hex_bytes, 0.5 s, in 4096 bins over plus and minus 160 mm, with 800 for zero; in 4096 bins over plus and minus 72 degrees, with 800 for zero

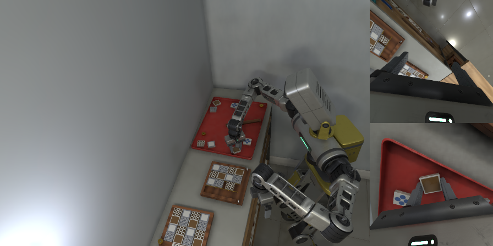R 67 1450 1166, 0 100 0, -96 0 -29, 44. L 127 1169 645, 0 100 0, 19 0 -98, 110. Base. Camera 1466, -12 71 70, 99 16 0

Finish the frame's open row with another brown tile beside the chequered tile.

89382A5F48017FF82BAE7800800800800800800000800800800
